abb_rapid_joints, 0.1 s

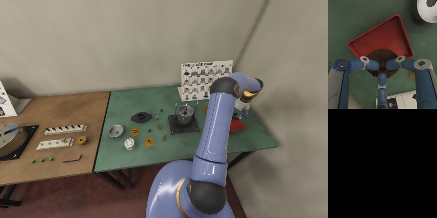R joints 20 55 -44 76 40 64 -107, 460 -401 960, 1 -1 -100, 78 63 0, 16, tips 0 -16 131, 14 8 131, -15 8 131. Torso joints 595. Base. Head -9 49. Camera 17 140 1617, 65 -10 -75, -15 -99 0
MoveAbsJ [20.1,55.4,-44.5,75.5,39.8,64.2,-107.4], vmax, fine, tool0;
g_MoveTo 16.4;
Set_thumb [0.0,-15.5,131.4];
Set_index [14.5,7.9,131.5];
Set_middle [-14.6,7.9,131.4];
Set_torso [594.9];
Set_base [0.0,0.0,0.0];
Set_head [-8.5,48.7];

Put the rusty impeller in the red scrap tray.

MoveAbsJ [20.3,56.9,-43.9,75.2,40.5,63.1,-106.5], vmax, fine, tool0;
g_MoveTo 1.4;
Set_thumb [0.0,-2.6,122.4];
Set_index [-4.4,-2.0,115.5];
Set_middle [3.7,-2.8,116.4];
Set_base [0.1,-0.1,0.0];
